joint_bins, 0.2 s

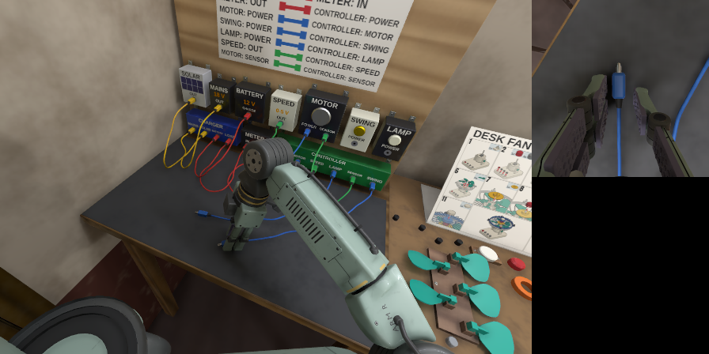R joints 73 92 -70 130 119 -97 -63, 534 0 25, -16 22 -96, 82 57 0, 26. Torso joints 578. Base. Camera 252 -152 523, 70 22 -68, 36 -93 8

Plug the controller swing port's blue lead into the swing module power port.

128 127 127 128 127 128 128 0 128 128 128 128
